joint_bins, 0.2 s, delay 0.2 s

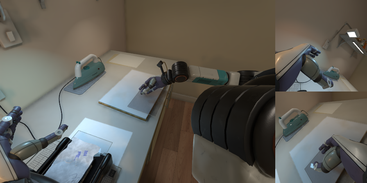R joints 57 17 -72 102 31 -61 118, 518 168 77, -5 80 -60, 91 -21 -35, 41, tips 15 17 122, 21 76 123, 4 71 123, -12 70 119, -28 78 107. L joints -29 12 79 126 108 -48 19, 251 523 267, 89 -44 -15, -46 -83 -32, 93, tips 15 10 122, 21 -103 119, 4 -105 123, -13 -106 119, -28 -102 98. Torso joints 332. Camera -15 364 521, 74 -24 -62, -30 -95 1

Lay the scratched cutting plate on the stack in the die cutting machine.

130 135 134 129 146 114 139 60 128 131 128 128 125 128 128 127 128 128 128 128 128 126 128 128 128 128 128 128 128 128 255 128 128 128 128 128 128 128 128 128 128 128 128 128 128 128 128
